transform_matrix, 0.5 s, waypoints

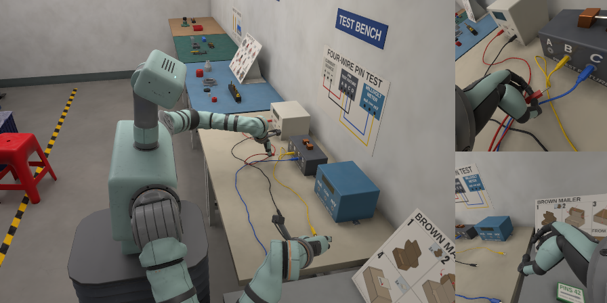R 419 -249 1055, 12 78 -61, 99 -15 0, 17, tips 14 19 90, 14 60 91, 6 37 62. L 544 435 866, 24 -29 -93, -25 -94 23, 3, tips 15 -27 90, 16 -46 91, 5 -38 52. Base. Camera 97 -833 1709, 16 84 -52, 98 -20 -1
right matrix: 0.095 0.988 0.122 0.419 0.604 -0.155 0.782 -0.249 0.791 -0.001 -0.611 1.055; gripper: 0.017; thumb: 0.014 0.019 0.090; index: 0.014 0.060 0.091; middle: 0.006 0.037 0.062
left matrix: 0.938 -0.252 0.239 0.544 -0.178 -0.939 -0.294 0.435 0.299 0.233 -0.925 0.866; gripper: 0.003; thumb: 0.015 -0.027 0.090; index: 0.016 -0.046 0.091; middle: 0.005 -0.038 0.052
base: 0.000 0.000 0.000

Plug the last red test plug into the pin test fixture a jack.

right matrix: 0.096 0.988 0.121 0.419 0.603 -0.154 0.783 -0.250 0.792 -0.002 -0.611 1.055; middle: 0.006 0.037 0.061
left matrix: 0.961 0.006 0.276 0.577 0.077 -0.966 -0.248 0.493 0.265 0.260 -0.928 0.852; gripper: 0.001; thumb: 0.017 -0.040 0.084; index: 0.018 -0.035 0.085; middle: 0.005 -0.037 0.053
